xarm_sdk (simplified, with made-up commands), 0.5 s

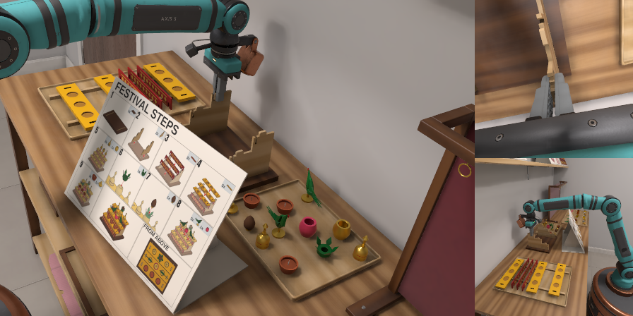R 779 392 897, -2 1 -100, -33 94 1, 5. Base. Camera 520 -745 1543, 23 78 -59, 97 -21 10
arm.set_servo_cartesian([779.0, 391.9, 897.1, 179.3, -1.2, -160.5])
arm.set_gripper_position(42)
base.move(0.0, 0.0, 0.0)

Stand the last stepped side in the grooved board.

arm.set_servo_cartesian([775.5, 393.6, 889.1, 180.2, -0.3, -160.5])
arm.set_gripper_position(0)
base.move(0.1, -0.1, 0.0)
